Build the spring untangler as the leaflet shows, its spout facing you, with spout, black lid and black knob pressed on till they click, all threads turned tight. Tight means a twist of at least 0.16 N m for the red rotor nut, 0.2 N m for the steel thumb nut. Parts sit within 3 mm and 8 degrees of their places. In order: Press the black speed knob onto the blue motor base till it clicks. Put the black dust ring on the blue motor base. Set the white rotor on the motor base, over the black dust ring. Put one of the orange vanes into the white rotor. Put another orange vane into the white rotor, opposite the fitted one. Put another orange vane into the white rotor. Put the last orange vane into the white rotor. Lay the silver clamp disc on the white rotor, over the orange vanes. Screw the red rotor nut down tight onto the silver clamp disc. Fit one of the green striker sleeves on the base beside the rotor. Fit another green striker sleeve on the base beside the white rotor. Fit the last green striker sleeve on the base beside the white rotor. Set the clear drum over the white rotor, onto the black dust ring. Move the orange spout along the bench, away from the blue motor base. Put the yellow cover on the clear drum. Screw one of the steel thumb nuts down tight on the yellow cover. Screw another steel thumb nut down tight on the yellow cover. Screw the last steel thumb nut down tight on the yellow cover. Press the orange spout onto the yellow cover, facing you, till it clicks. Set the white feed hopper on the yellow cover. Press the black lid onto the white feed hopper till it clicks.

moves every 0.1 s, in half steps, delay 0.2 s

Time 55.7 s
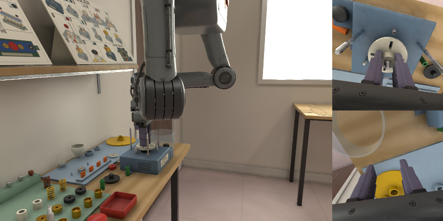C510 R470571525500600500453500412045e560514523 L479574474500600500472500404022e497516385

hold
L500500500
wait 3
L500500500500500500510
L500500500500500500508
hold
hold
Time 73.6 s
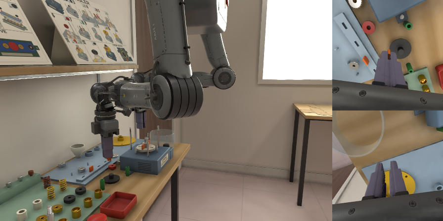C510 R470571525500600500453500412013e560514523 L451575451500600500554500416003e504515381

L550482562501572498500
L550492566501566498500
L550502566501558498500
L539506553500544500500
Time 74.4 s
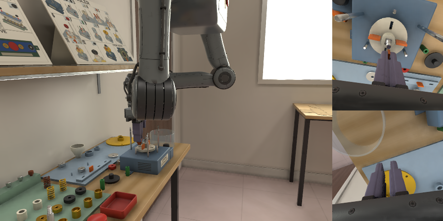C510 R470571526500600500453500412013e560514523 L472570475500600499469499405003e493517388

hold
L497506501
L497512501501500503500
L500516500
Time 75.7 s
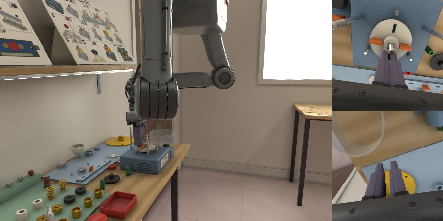C510 R470571525500600500453500412013e560514523 L473574476499600500466500406003e494517389

L500484500
L500456500
L496448490500488500500
L489462469498468499500
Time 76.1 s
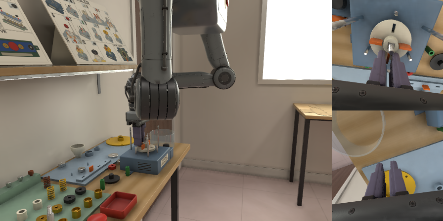C510 R470571525500600500453500412013e560514523 L473573476499600500466500406013e494517389

L477488451499448497503
L461512447501436498500
L449526451500432500500
L442528458499432502500
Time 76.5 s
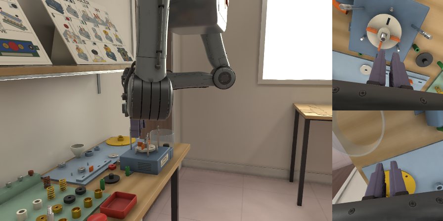C510 R470571525500600500453500412013e560514523 L470565470500600500488500401013e491516384

L437528465500430500500
L432528470500430500500
L433530474500432500500
L431528478500432500500
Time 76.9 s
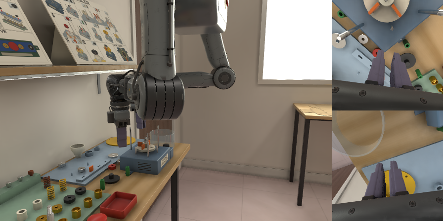C510 R470571525500600500453500412013e560514523 L458571461500600500539500408016e497516382

L433526479497434501500
L436524482497438501500
L446520484499448502500
L463514489500462500500
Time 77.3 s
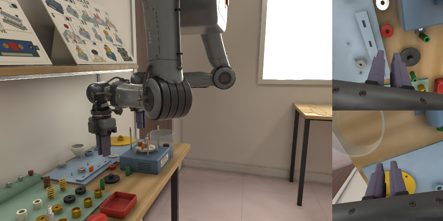C510 R470571525500600500453500412013e560514523 L443577455501600500580500440016e499517391

L479508493500478500500
L490504498
hold
hold
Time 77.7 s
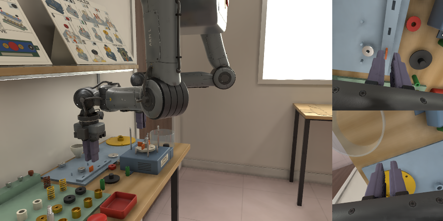C510 R470571525500600500453500412013e560514523 L434580453501600500594499467016e499518398

hold
L500516500500498500500
L500534500500496500500
L502534501
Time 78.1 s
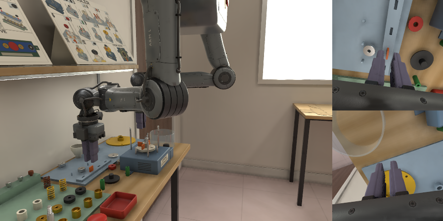C510 R470571525500600500453500412013e560514523 L434581453500600500594500467016e498518398

L501524498499500502484
L499512497499500502500
L500504500
hold
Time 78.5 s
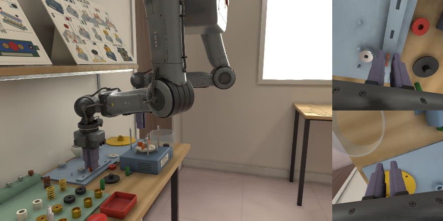C510 R470571525500600500453500412013e560514523 L434588453500600500595500469016e502518404

hold
hold
L500496500
L500478500
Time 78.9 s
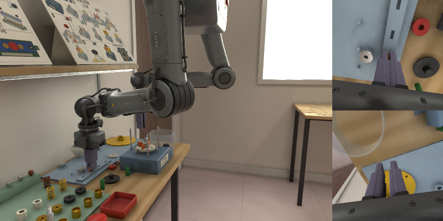C510 R470571525500600500453500412013e560514523 L434588453500600500595500469003e503518404

L503460499
L514456497503510499500
L532458496505524498500
L561458493509544495500
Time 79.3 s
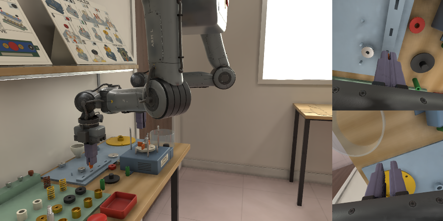C510 R470571525500600500453500412013e560514523 L434582453500600500595500468003e500518400

L586454492511562494500
L600446494512572496500
L603438497512574498500
L601432503508572501500
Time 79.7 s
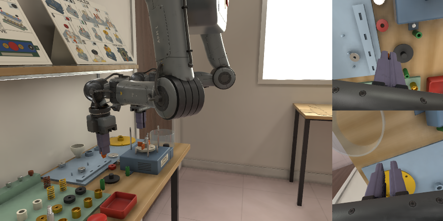C510 R470571525500600500453500412013e560514523 L449572451504600507576501435003e507516389

L596432509507570505500
L592436523502570505500
L589446537500568506500e429496468
L571482553496564509500e436510513
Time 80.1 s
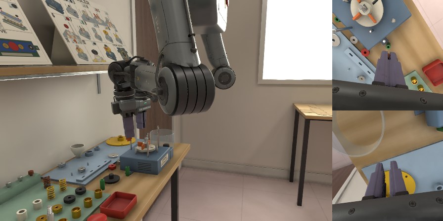C510 R470571525500600500453500412013e560514523 L471557452506599509531507405003e509511371

L553520565494560508500e454522548
L532560563493550506500e478524558
L513584553494540504500e497520553
L504576538497528503500
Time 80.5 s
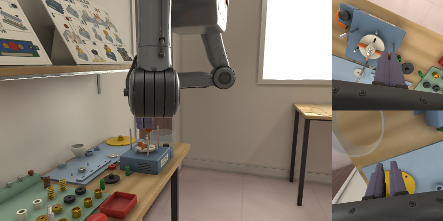C510 R470571525500600500453500412013e560514523 L485556464502600503484503401003e494512371

L500552526498516504500
L499528513499508502500
hold
hold
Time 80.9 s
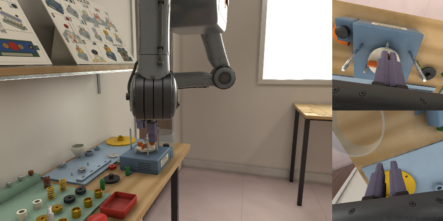C510 R470571525500600500453500412013e560514523 L486570471500600500467500406003e494515381

hold
L499506502500502500500
L499512502500504500500
L500516500
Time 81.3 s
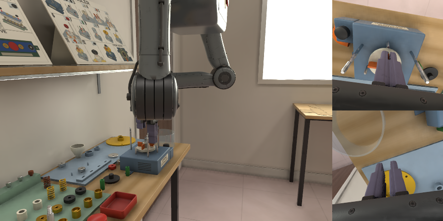C510 R470571525500600500453500412013e560514523 L486571471500600500466500406003e494515381

L500514500
L500508500
hold
hold
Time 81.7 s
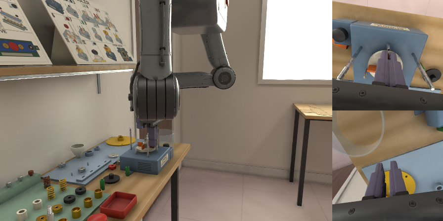C510 R470571525500600500453500412013e560514523 L486574471500600500464500407003e495515382

L498502499500500500510
hold
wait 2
L500500500
hold
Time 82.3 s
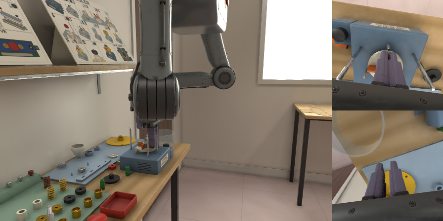C510 R470571525500600500453500412013e560514523 L486574471500600500464500407011e495515381

L500484500
L500454500
R492506488500504500500 L484444496502498501500
R476514468500508500500 L459456489503494503500
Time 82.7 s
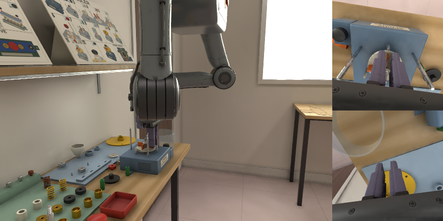C510 R470571525500600500453500412013e560514523 L486573471500600500464500407013e494515381

R458520446500514500540 L435480469504490506500
R446528428500522500500 L422504437506488507500
R439532416500524500500 L426522413507486505500
R439534412498524499500 L436530398504484502500
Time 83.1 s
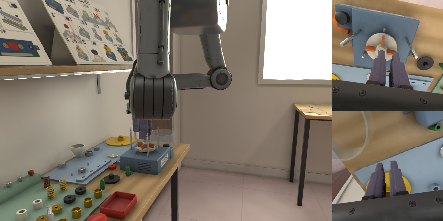C510 R465573519500600500448500415013e555515525 L478564468498600502468501405013e493514378

R441532417500522500500 L446534395499484497500
R446528426500520500500 L456534397493486495500
R455522440499518502500 L468528411493488495500
R468516456499512502500 L476520432494492498500
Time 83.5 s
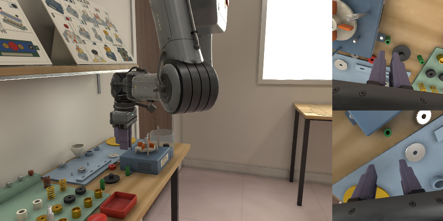C510 R452581500501600500433501426050e538518523 L463569447497600505479504402013e514509370

R482510475500508500500 L488514460494496498500
L495506485
hold
R502500501
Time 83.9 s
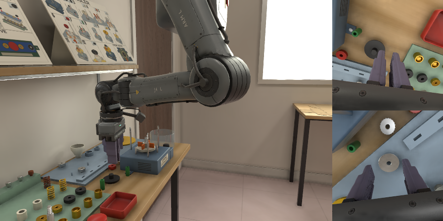C510 R444585490500600500426501433053e528518518 L458574432500600500485500401013e527507375

hold
hold
R500516500
R502530501
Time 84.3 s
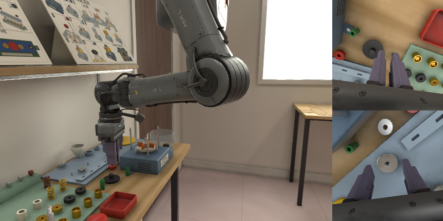C510 R444585490500600500426500433053e528518518 L458574432500600500485500401013e526507375

R503530499
R500522500499500502460
R499512502499500502460
R502504501500500500460
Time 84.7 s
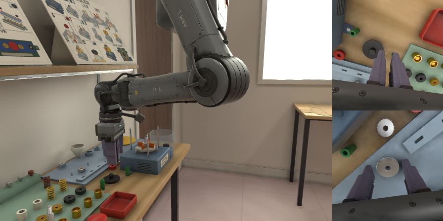C510 R444590490501600500426501433053e528518516 L458574432500600500485500401013e526507375

hold
hold
hold
hold
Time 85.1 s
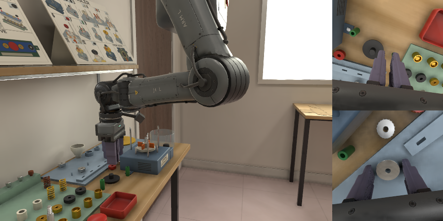C510 R444591490500600500426500433053e528518515 L458574432500600500485500401013e526507375

R498500499500500500460
R500496500500500500490
R504480502500500500490
R513462505500498500490
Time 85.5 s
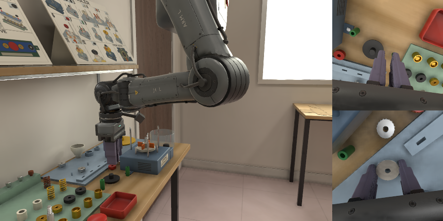C510 R444591490500600500426500433041e528518515 L458574432500600500485500401013e526507375

R537454515500494500500
R564452524500488500500
R588446523501486498500
R598438510501484498500
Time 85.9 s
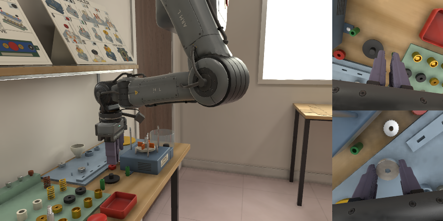C510 R448584492499600500427500432041e532518520 L458574432500600500485500401013e526507375

R594432483501484498500
R585434453499484497500 L498500499
R564452429498484499500
R546472415500484500500
